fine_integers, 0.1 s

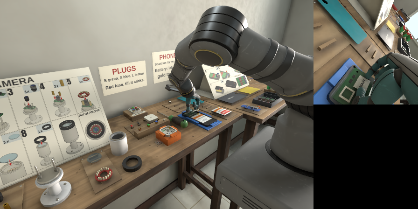R 467 -67 24, -2 0 -100, 0 -100 0, 12, tips 14 22 91, 14 56 91, 5 38 54. Base. Camera 16 469 357, 75 -54 -39, -60 -80 -5
46736,-6727,2428,31401,-35,-249,1211,1431,2246,9070,1446,5647,9143,509,3786,5356,0,0,0

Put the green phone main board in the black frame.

46732,-6615,2317,31424,-40,-241,0,1457,2936,8828,1539,5046,8895,510,3789,5345,9,12,0
